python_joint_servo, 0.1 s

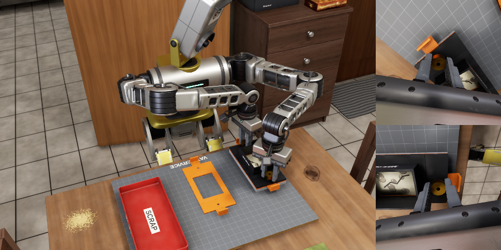R joints 111 -8 -98 92 -69 79 -7, 311 123 59, 0 0 -100, -97 -23 0, 26. L joints 97 30 -90 86 96 -94 4, 491 127 59, 0 0 -100, -79 -61 0, 26. Torso joints 221. Base. Camera 1303 -369 968, -77 22 -60, 31 95 -5
right.servo_j([1.941, -0.139, -1.716, 1.606, -1.204, 1.373, -0.122])
right.gripper.move(0.026)
left.servo_j([1.692, 0.525, -1.573, 1.505, 1.673, -1.640, 0.070])
left.gripper.move(0.026)
torso.move(0.221)
base.move(0.000, 0.000, 0.000)

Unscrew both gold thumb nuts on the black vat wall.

right.servo_j([1.893, -0.133, -1.675, 1.605, -1.253, 1.419, -0.559])
right.gripper.move(0.000)
left.servo_j([1.689, 0.526, -1.568, 1.505, 1.671, -1.642, 0.532])
left.gripper.move(0.000)
